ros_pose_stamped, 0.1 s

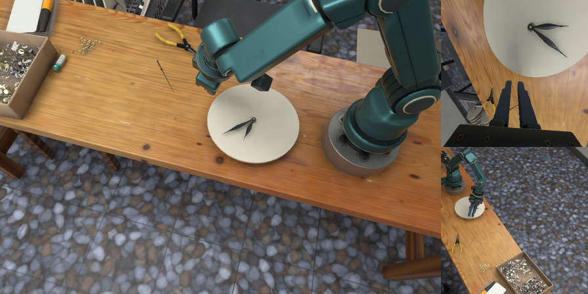R 326 -24 784, 13 -38 -92, 27 90 -34, 12. Camera 229 371 1293, 8 -45 -89, -97 -25 4
pose: {position: {x: 0.3264, y: -0.0239, z: 0.7837}, orientation: {x: 0.122, y: 0.971, z: -0.185, w: 0.090}}
gripper: {position: 0.0124}

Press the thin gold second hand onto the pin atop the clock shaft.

pose: {position: {x: 0.3391, y: -0.0291, z: 0.7835}, orientation: {x: 0.019, y: 0.973, z: -0.215, w: 0.079}}
